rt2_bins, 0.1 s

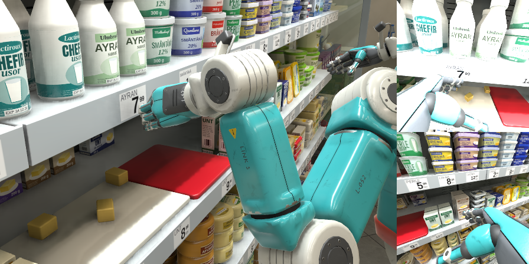R 407 -79 227, 0 82 -57, 100 0 -1, 63, tips 10 -8 81, 14 69 82, 3 70 83, -8 70 80, -19 69 68. L 131 388 256, 78 -32 -53, -36 -93 2, 63, tips 10 8 81, 14 -69 82, 3 -70 83, -8 -70 80, -19 -69 68. Camera -401 533 421, 89 -30 -34, -32 -95 0

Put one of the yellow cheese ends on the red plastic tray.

0 128 128 120 128 128 128 0 128 128 128 128 128 128 128 128 128 128 128 128 128 128 128 128 129 121 128 128 128 0 128 128 128 128 128 128 128 128 128 128 128 128 128 128 128
